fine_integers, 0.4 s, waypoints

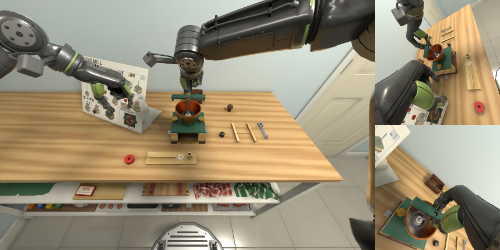R 535 0 218, 3 -5 -100, 100 -2 3, 17, tips 15 30 124, 23 62 125, 6 62 125, -10 43 56, -22 42 50. L 430 212 244, 0 0 -100, -43 90 0, 22, tips 15 -21 125, 15 -73 126, 7 -43 74, -10 -40 66, -21 -39 59. Base. Head 0 46. Camera 104 2 498, 70 0 -72, 0 -100 0
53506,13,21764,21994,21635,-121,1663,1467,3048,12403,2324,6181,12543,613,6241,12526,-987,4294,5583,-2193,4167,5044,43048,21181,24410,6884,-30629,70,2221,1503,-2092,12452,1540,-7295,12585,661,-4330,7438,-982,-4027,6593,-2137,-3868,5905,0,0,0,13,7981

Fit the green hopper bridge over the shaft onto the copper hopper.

53460,19,20689,21993,21637,-130,204,1675,4981,11766,2173,5095,12165,613,5241,12126,-998,4316,5576,-2157,4170,5035,43007,21234,24419,6884,-30631,81,2220,1525,-2068,12454,1539,-7357,12580,659,-4339,7412,-984,-4025,6599,-2059,-3895,5841,4,1,-1,24,7979
